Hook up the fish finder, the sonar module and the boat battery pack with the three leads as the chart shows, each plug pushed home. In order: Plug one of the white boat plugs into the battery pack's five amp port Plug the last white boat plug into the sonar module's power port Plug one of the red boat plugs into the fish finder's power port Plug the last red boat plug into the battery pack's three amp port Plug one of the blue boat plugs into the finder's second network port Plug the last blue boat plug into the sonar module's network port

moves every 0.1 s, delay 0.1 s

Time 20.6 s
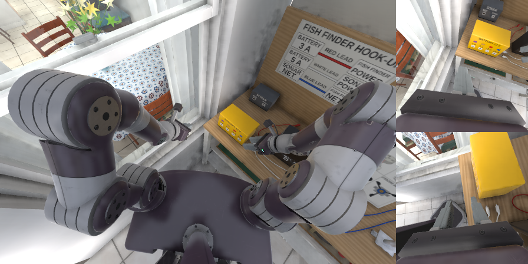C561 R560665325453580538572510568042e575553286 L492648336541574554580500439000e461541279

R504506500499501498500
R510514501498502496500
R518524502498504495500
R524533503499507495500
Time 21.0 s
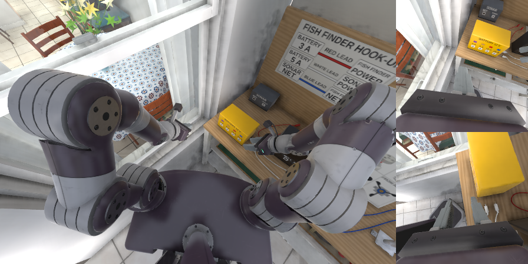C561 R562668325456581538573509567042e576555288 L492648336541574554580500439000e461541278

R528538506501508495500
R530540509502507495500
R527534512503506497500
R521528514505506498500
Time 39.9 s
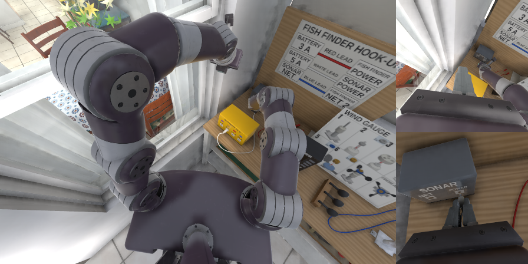C561 R603695402549574546569499428011e566598332 L530597375527573563592500461000e473535286

R503498502
R503499502
R504499503
R505499504
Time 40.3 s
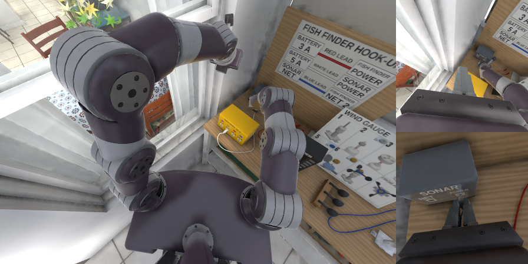C561 R604695403548574546569499428011e567599332 L530597375527573563592500461000e473535286

R505499504
R506499505
R507498506
R507498506
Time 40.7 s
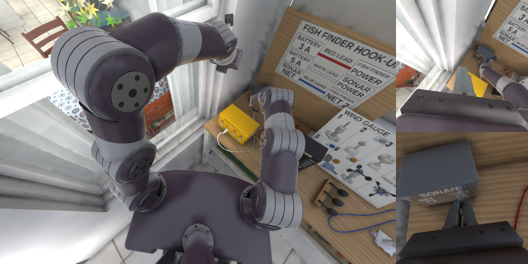C561 R605695405548575546569499428011e568600333 L530597375527573563592500461000e474535286

R500499499500500500500
R500499499501500499500
hold
R501499499
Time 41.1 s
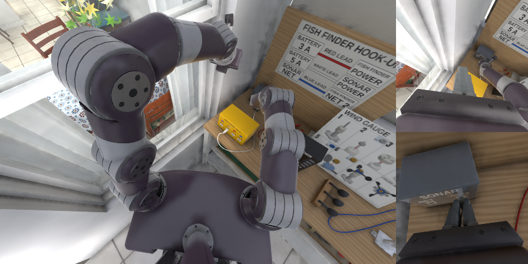C561 R605695404548574546570499428011e567600332 L530597375527573563592500461000e473535286

hold
hold
R501499500500501500516
hold
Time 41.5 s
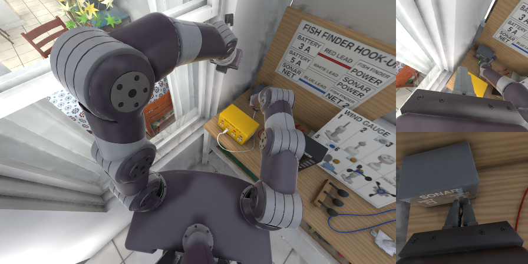C561 R605695404548574546570499428011e567600332 L530597375527573563592500461000e473535286

R500499499
R499496497
R497493496
R494487494
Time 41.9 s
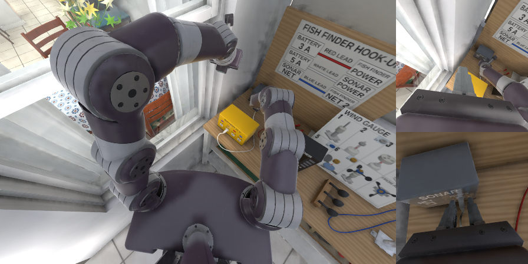C561 R605694404548575546569499428027e567600332 L530597375527573563592500461000e473535285

R491481491
R489471488
R488462484500501500500
R489455482499501500500
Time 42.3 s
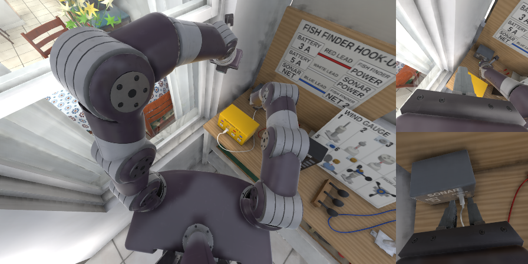C561 R602686401549574546569500428027e565591330 L530597375527573563592500461000e473535285

R491450481
R494449481
R496451482
R497456484500500500500
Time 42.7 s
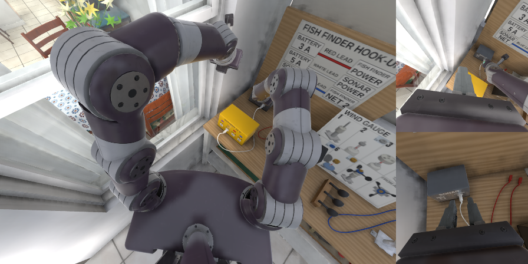C561 R599666394549574546569499427027e562571322 L530597375527573563592500461000e473535286

R497463485
R498472488
R498482492
R499491496
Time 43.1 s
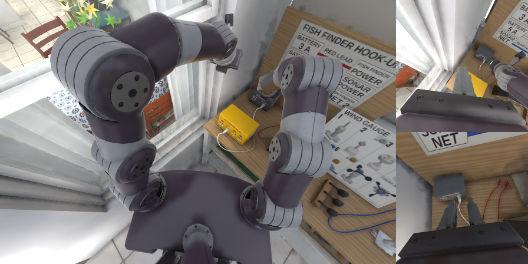C561 R598650388549574546569500428027e561558313 L530597375527573563592500461000e473535286

R499496498500500500500
hold
hold
R500498499
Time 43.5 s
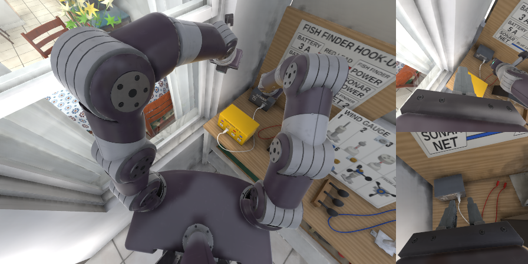C561 R597648387549574546569500428027e561556311 L530597375527573563592500461000e473535286

hold
R499499499
B500499495
B500498486
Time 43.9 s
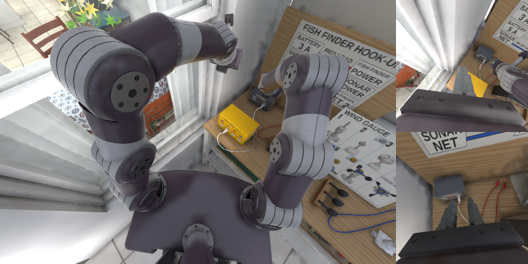C561 R597648387549574546569500428027e561556312 L530597375527573563592500461000e473535286

B500497476
B501495467
B501493459
B501492451
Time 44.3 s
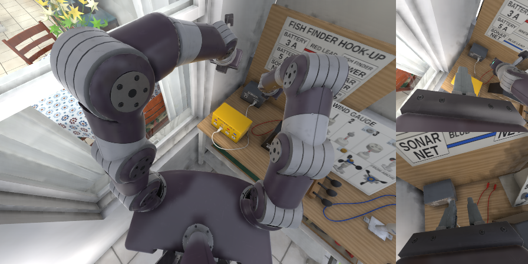C561 R598648387549574546569500428027e560556312 L530597375527573563592500461000e473535285

B501491443
B501491437
B501490430
B501489426
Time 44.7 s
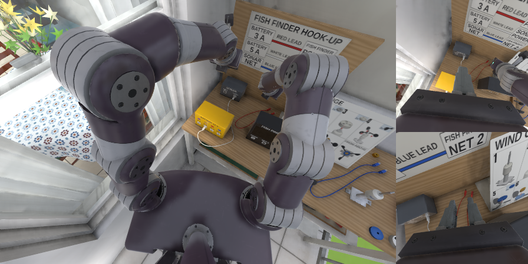C561 R597648387549574546569500428027e559556313 L530597375527573563592500461000e472535285

B501488422
B500487420
B500487419
B501487417
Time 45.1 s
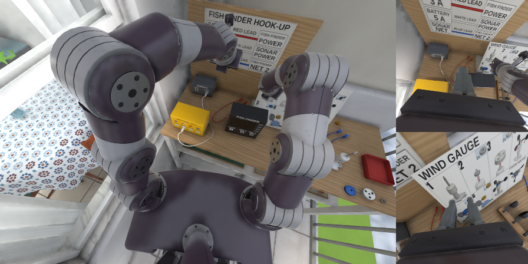C561 R597648387549574546569500428027e558556313 L530597375527573563592500461000e471535284

B501488419
B501488419
B501488423
B501489428
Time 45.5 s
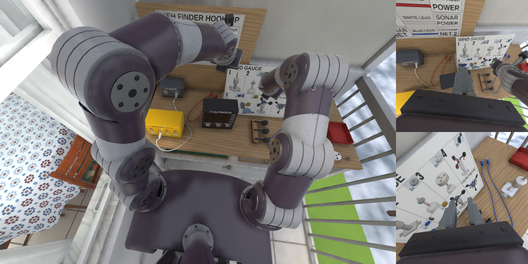C561 R597648387549574546569500428027e558556313 L530597375527573563592500461000e472535285

B501490433
B501491440
B501491445
B501493452
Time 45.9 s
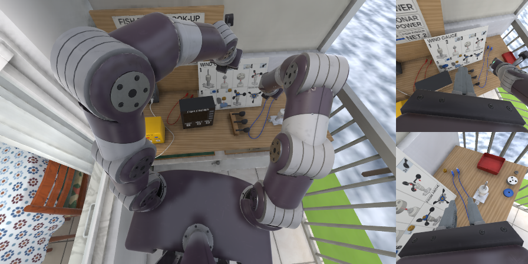C561 R597648387549574546569500428027e559556313 L530597375527573563592500461000e472535285

B501494461
B500495470
B500497480
B500499489
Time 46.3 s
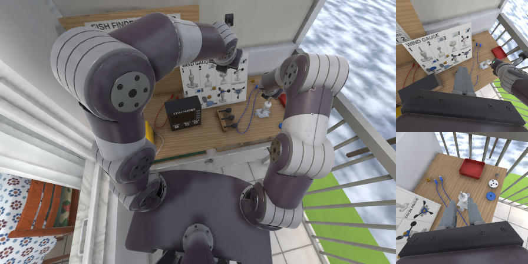C561 R597648387548574546569500428027e560556312 L529597375526573563592500461000e473535286

hold
hold
hold
hold
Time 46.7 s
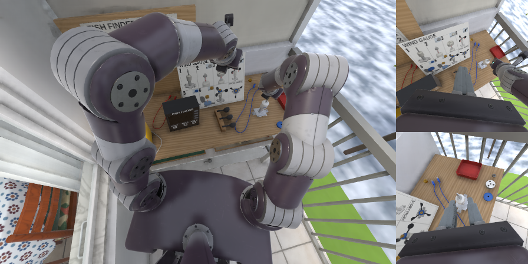C561 R597648387549574546569500428027e561556311 L530597375527573563592500461000e473535286

hold
L494504502500499500540
L487510506501498500540
L477519512502496500533
L469526518503495500500
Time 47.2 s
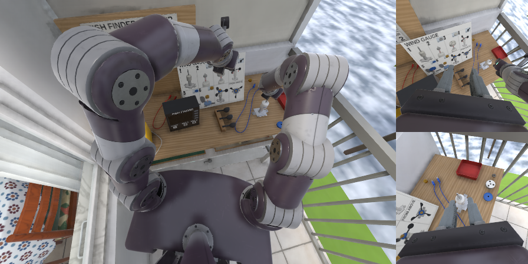C561 R597648387549574546569500428027e561556312 L526600377525573564593500463042e473535287

L463532524504495500500
L460533527505495500500
L461532526505495499500
L462529525504496499500
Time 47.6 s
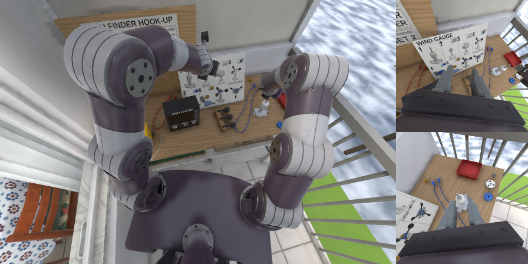C561 R597648387549574546569500428027e561556311 L510614388521569570595502470042e472537293

L462529523503496500500
L458532524503496500500
L456534525502497501500
L456534524501498501500
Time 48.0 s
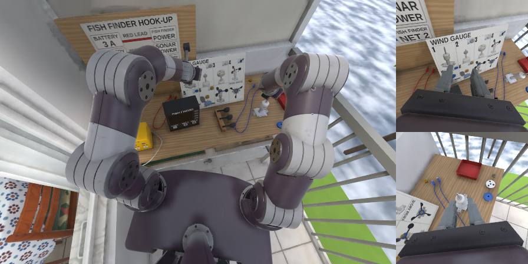C561 R597648387549574546569500428027e561556312 L494628399518566573597502475042e469549300

L457534524500498501500
L456535523499499502500
L456536522498499502500
L457538522497499501500
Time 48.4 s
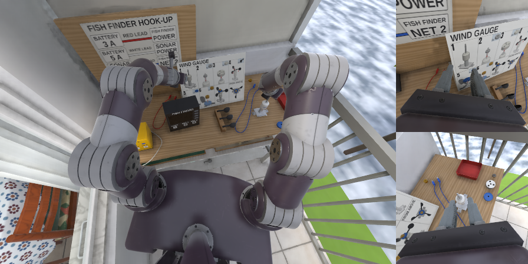C561 R597648387549574546569500428027e561556311 L476643409516568572597503476042e463562309

L461540522496500501500
L464542522496501501500
L470544522497501500500
L475548522497501500500
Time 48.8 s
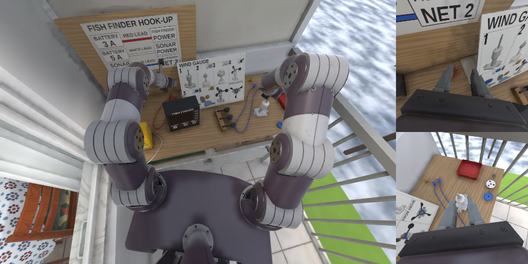C561 R597648387549574546569500428027e561556311 L460661418516572567597502475042e455574323

L481548522498501500500
L485548521499501500500
L489544518500501500500
L492537515501501499500
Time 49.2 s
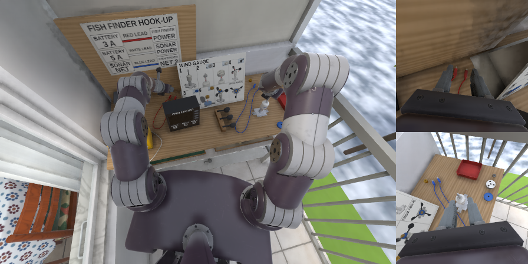C561 R597648387549574546569500428027e561556311 L452683427518575563596500473042e449592336

L495526511501501500500
L497517507501501500500
L499507504
L500502501
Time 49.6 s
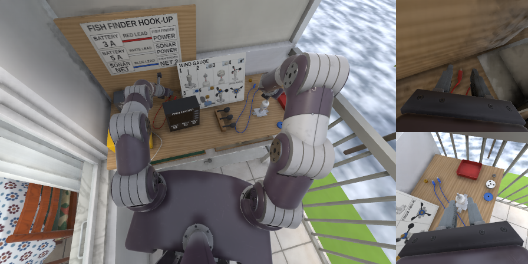C561 R597648387549574546569500428027e561556311 L450693431520575563596499471042e447606341

hold
hold
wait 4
L501498498
hold
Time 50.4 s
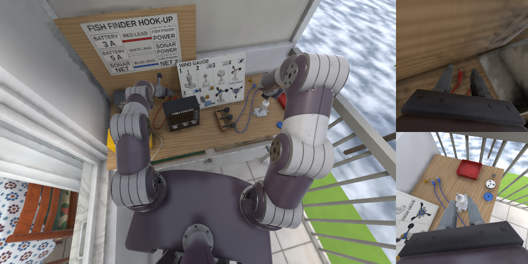C561 R597648387549574546569500428027e561556311 L450694432519575564596499471042e447607341

hold
L500503498501500500484
L500507497
L500511496
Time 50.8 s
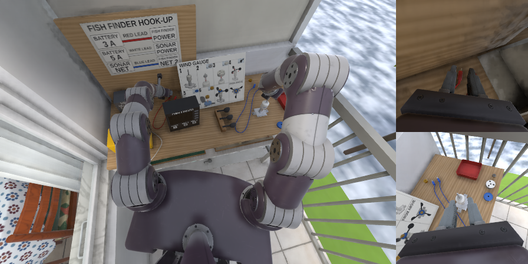C561 R597648387549574546569500428027e561556311 L450695432519574564596500471026e447608341

L500514496
L500515497500500501500
L500512498
L500508498
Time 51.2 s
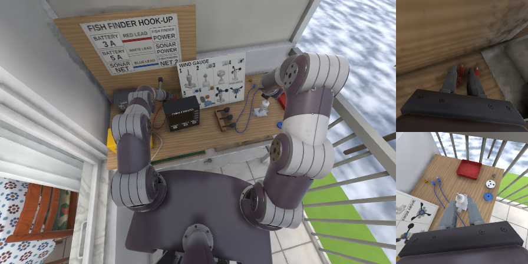C561 R598648387549574546569500428027e561556311 L450701431519574564596500471026e447613340

L500505498
hold
L500500499
hold
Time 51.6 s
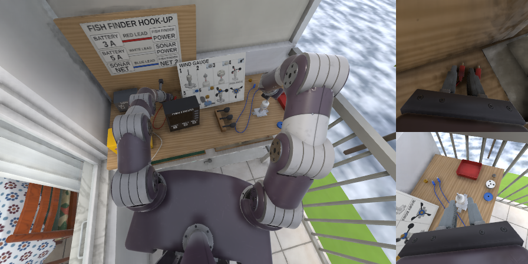C561 R598648387549574546569500428027e561556311 L450703431519574564596500471026e447616340

hold
L500499499500500500474
hold
hold
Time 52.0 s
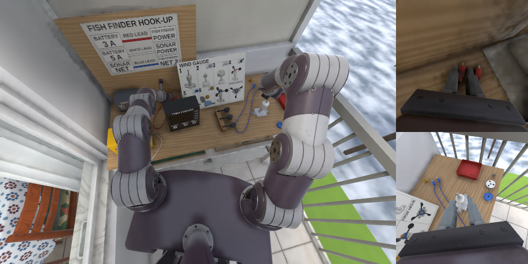C561 R597648387549574546569500428027e561556311 L450703431519574564596500471012e447616340

L501499499
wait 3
R492499499500497500472 L500495498
R482498500499493500500 L499489497
R468497501499487501500 L495479494499498500500
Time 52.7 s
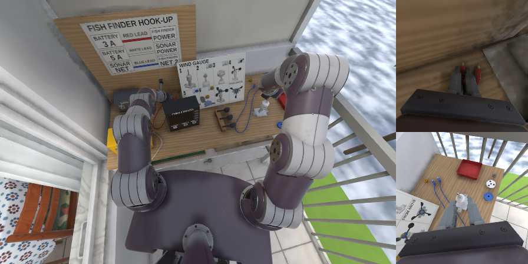C561 R596648387548574547570499429023e561556311 L450703431519574564596500471012e447615340

R456496502499483501500 L490469488498497500500
R446497502499479501500 L483460479496495501500
R440497503499477501500 L478454470495493501500
R437498503498476501500 L477452462494491502500
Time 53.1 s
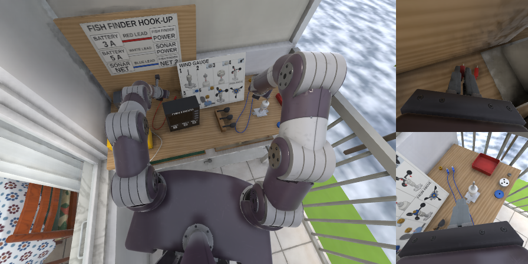C561 R578647388535575555585499447000e555553307 L446690426515576563597500476012e446601337

R436498503499475501500 L478453455493490502500
R437499502500475501500 L483459448493489502500
R436499500500475501500 L488464443493489503500
R437500498500475501500 L495472438493488503500
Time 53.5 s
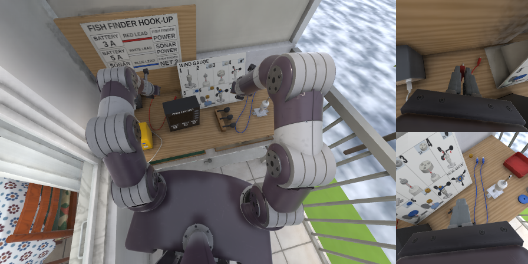C561 R552646390514576563598499480000e548552305 L437671409505580559600501490012e445575326

R437500498500475502500 L501479435493488504500
R437500496501475502500 L505488434494487504500
R437501494501475502500 L508497435494487504500
R437502492501475502500 L510509439495486503500
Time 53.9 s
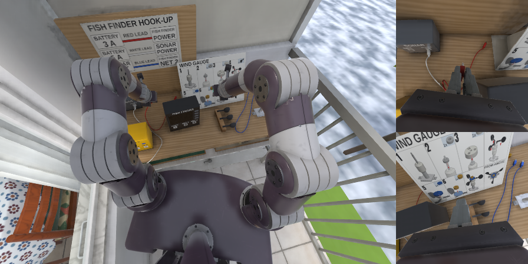C561 R524647389490576564599499517000e542555303 L437661382490585552599506508012e451558308

R437503491502475502500 L511520445497485503500
R437504489502475502500e494513496 L515529453499486503500e515515482
R438504487502475502500 L521534459501488502500
R440506488503476503500e492509502 L529537466504492500500e518523497
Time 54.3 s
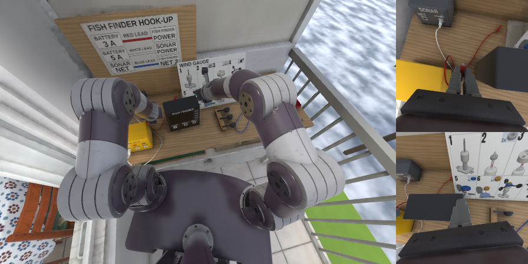C561 R498649385467575557586500550000e536561302 L442668360476586546595511528012e458560296

R446506487503478503500e492507504 L535536473506496498500e520524505
R455505489503481502500 L539535483508500497500
R465505490502485502500e493507504 L539533492509503497500e524531511
R476503492501490502500 L535528500509505497500e525529518
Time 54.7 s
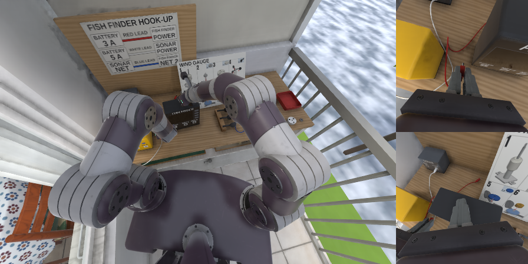C561 R475651380448572546566500575000e529566304 L456683349473582551593508536012e467570296

R487502496501494502500 L530523506509505497500
R494500498501497501500 L521516508507504498500e515521511
L513508506505503499500e509512510
L506503503503502499500e504506505
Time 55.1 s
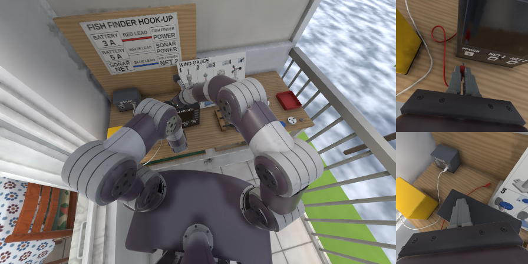C561 R468653377443571541558500581000e526568305 L468693350478575562595502532012e476582302

hold
hold
hold
hold
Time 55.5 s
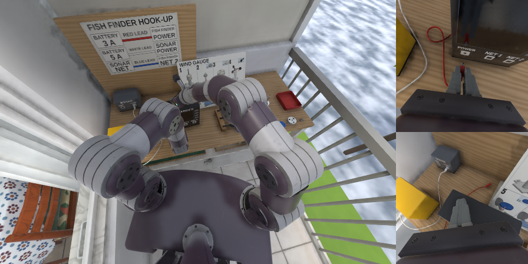C561 R467652377442571541558500581000e526568306 L470694351480574564595500530012e477583303

hold
hold
R502499499
hold
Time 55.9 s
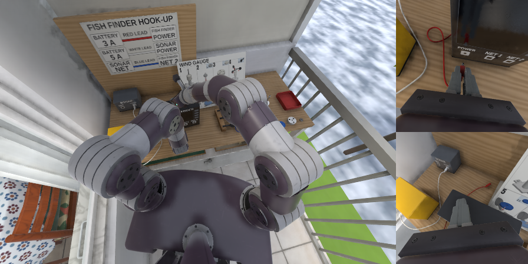C561 R468653378442571541558500581000e526568306 L469694351480574564595500530012e477583303

hold
hold
R500500498 L500499500
R500502498 L500499503
R500504499 L500499504e500499506
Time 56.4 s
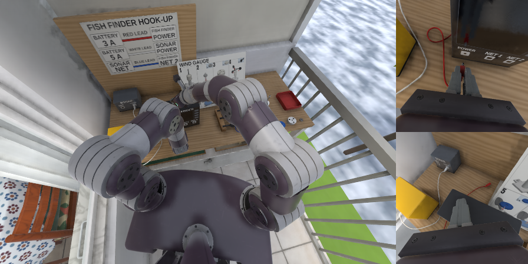C561 R468653377442571541558500581000e526568306 L469694352480574564595500530012e477583304

R501505499 L499498504e501498508
R501504499 L499498504e500498507
R500504499 L499499504500500500500
R500504499 L500499504
